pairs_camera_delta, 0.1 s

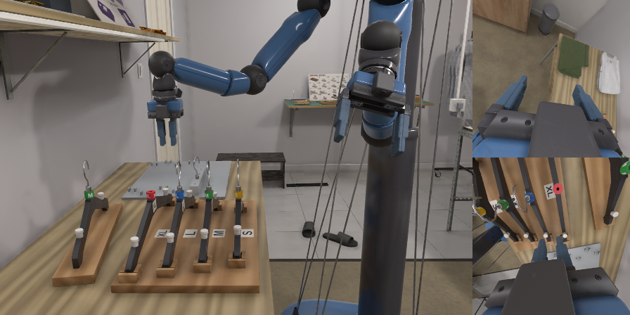R -203 -49 1174, 3 96 29, -100 0 10, 22. L 230 -29 682, -23 90 -38, -97 -25 0, 94. Base. Camera 528, -2 -97 -25

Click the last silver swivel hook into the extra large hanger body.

R: position x=-12 y=-10 z=+49 rotation rx=+0.9 ry=+1.7 rz=+1.2 | L: position x=+0 y=+0 z=+0 | base forward=+0 left=+0 turn_left=+0.0
